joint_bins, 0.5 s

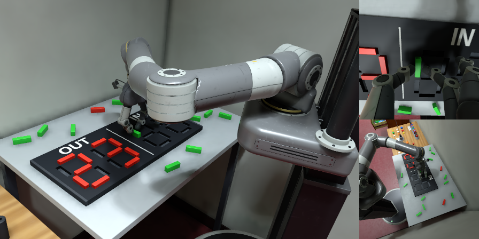R joints -55 92 -84 116 62 102 16, 532 -40 850, -1 -3 -100, -33 -94 3, 16, tips 0 -21 175, 30 95 176, 0 18 178, -30 95 176. Torso joints 795. Camera 154 883 1439, 20 -86 -48, -95 -28 11

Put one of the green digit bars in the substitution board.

134 128 122 131 119 128 121 60 128 123 128 128 151 114 128 135 128 128 150 114 128
